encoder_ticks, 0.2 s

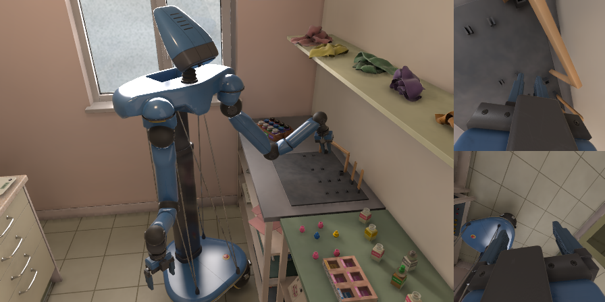R joints 45 1 116 0 -113 -45, 336 -470 832, 5 -5 -100, 0 -100 5, 94. L joints 51 32 100 -3 -114 56, 417 656 990, 15 28 -95, 92 30 24, 24. Torso joints 641. Base. Camera 1174 -914 1947, -61 61 -50, 71 70 -2
2559,2063,3366,2049,761,1537,94,2632,2411,3187,2009,755,2687,24,641,0,0,2048

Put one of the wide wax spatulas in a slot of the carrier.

2559,2063,3366,2050,761,1537,94,2589,2464,3128,2021,757,2830,24,641,0,0,2048
